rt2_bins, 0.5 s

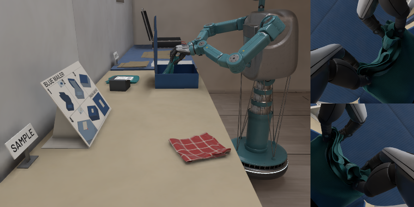R 638 -65 160, 58 0 -81, 76 34 55, 4, tips 16 36 124, 21 55 126, 3 54 126. L 639 53 159, 59 0 -81, -76 34 -55, 1, tips 17 -40 125, 16 -58 125, 4 -54 127. Base. Camera 672 1845 503, 5 -94 -34, -100 -5 -2

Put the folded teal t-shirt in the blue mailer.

0 102 128 100 127 156 128 255 128 128 128 128 128 128 128 128 128 102 128 99 128 157 128 254 128 128 128 128 128 128 128 128 128 128 128 128
